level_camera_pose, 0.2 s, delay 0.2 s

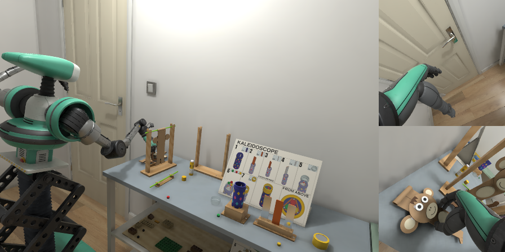R -181 646 1517, 0 100 0, 88 0 -48, 39, tips 14 19 124, 23 72 125, 6 75 125, -11 43 56, -22 42 51. L -864 298 1707, 0 100 0, -56 0 -83, 96, tips 15 12 123, 21 -106 124, 4 -106 125, -13 -107 122, -28 -104 102. Base. Camera 677, 2 27 96, 100 -8 0
R455662629500600500588500452039t500500500i500500500m500500500r500500500l500500500 L284574677500600500444500417096t500500500i500500500m500500500r500500500l500500500 B500500500

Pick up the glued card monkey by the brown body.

R455656629500600500588500452024t503522495i499491498m500489497
